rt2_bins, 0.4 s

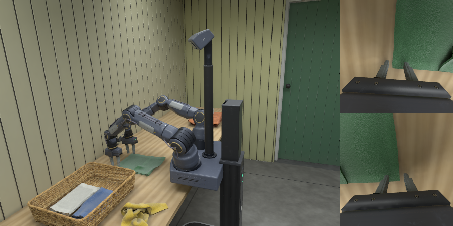R 614 -135 827, -5 0 -100, 100 -3 -5, 42. L 611 71 827, -5 0 -100, -100 -2 5, 42. Base. Camera -362 1303 1612, 39 -88 -28, -92 -39 -5

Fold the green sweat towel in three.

0 128 128 126 128 128 128 158 129 128 126 128 128 128 158 128 128 128
